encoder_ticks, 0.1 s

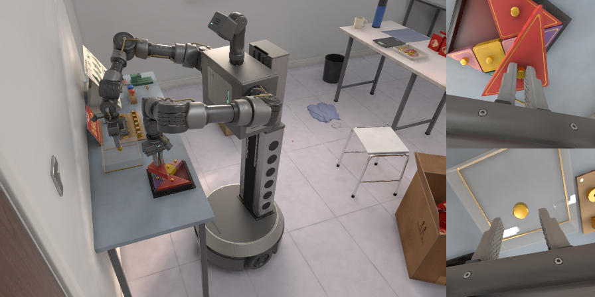R joints 107 23 -127 92 -60 15 -4, 566 -228 104, 0 0 -100, -30 -95 0, 50. L joints 104 2 -110 105 -68 8 110, 453 23 118, 1 -1 -100, 99 14 0, 12. Torso joints 669. Base. Camera 742 1127 1096, -38 -68 -63, -87 49 0
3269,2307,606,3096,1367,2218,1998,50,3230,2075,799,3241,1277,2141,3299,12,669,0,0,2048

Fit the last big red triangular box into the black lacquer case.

3268,2306,606,3095,1367,2218,1998,50,3222,2081,815,3380,1275,2093,3442,0,669,0,0,2048
